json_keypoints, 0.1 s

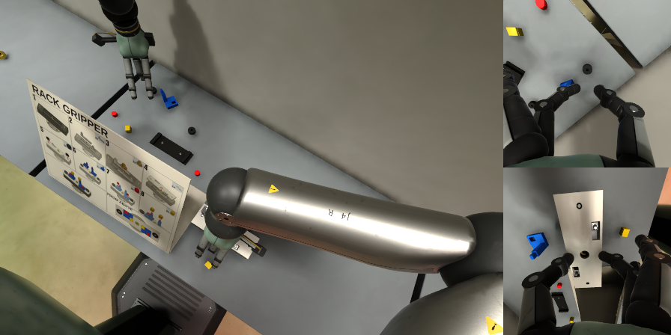R 339 -88 950, 0 2 -100, -100 0 0, 38, tips 0 -30 144, 23 78 145, 0 26 146, -23 78 145. L 614 383 956, 1 1 -100, 81 59 1, 20, tips 0 20 145, 23 -102 129, 0 -18 147, -23 -102 129. Base. Camera 274 -121 1582, 37 10 -93, 51 -85 11
{"right": {"points": [339.6, -89.6, 1070.3, 368.3, -87.8, 950.2, 310.5, -87.6, 950.4], "thumb": [0.0, -30.0, 144.4], "index": [23.0, 77.5, 144.8], "middle": [0.0, 25.6, 145.7], "ring": [-23.0, 77.5, 144.8]}, "left": {"points": [613.2, 382.2, 1076.1, 630.4, 394.8, 956.3, 598.3, 371.2, 955.8], "thumb": [0.0, 19.6, 144.7], "index": [23.0, -102.2, 129.4], "middle": [0.0, -18.0, 146.5], "ring": [-23.0, -102.4, 129.2]}, "base": [0.0, 0.0, 0.000]}

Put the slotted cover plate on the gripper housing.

{"right": {"points": [339.6, -89.8, 1065.7, 360.8, -87.9, 945.7, 318.1, -87.8, 945.7], "thumb": [0.0, -11.3, 138.4], "middle": [0.0, -1.8, 134.6]}, "left": {"points": [613.0, 382.3, 1076.1, 630.2, 394.8, 956.4, 598.2, 371.3, 955.9], "thumb": [0.0, 19.7, 144.6], "index": [23.0, -102.8, 129.7], "middle": [0.0, -18.0, 146.8], "ring": [-23.0, -102.4, 129.5]}, "base": [-0.1, 0.2, 0.000]}
